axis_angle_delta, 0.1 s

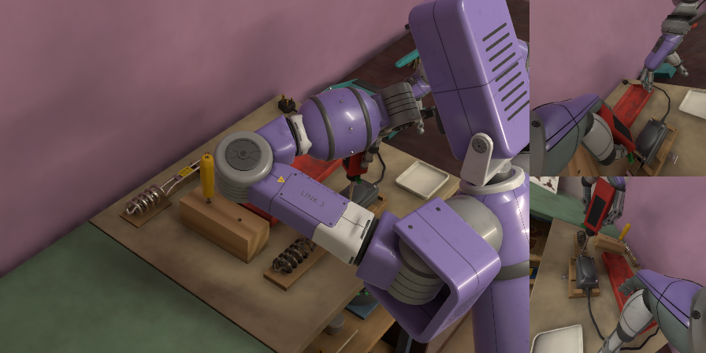R 460 -213 984, 0 1 -100, 48 88 1, 96, tips 15 -12 123, 21 106 124, 4 106 125, -13 107 122. L 386 -7 1061, 3 -2 -100, -97 24 -4, 35, tips 12 -23 124, 18 -73 125, 3 -75 125, -14 -66 121. Base. Camera -335 856 1926, 58 -50 -64, -64 -77 2

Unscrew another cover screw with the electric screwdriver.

right position: 0.1 0.0 0.0; thumb: 0.0 0.0 0.0; index: 0.0 0.0 0.0; middle: 0.0 0.0 0.0; ring: 0.0 0.0 0.0
left position: 0.0 0.1 -0.5; rotation: -0.18 0.98 -0.06 0.3; gripper: 2.1; thumb: 1.0 -5.6 -3.4; index: 0.2 3.2 -1.2; middle: 0.2 2.3 -0.8; ring: 0.2 0.5 -0.1
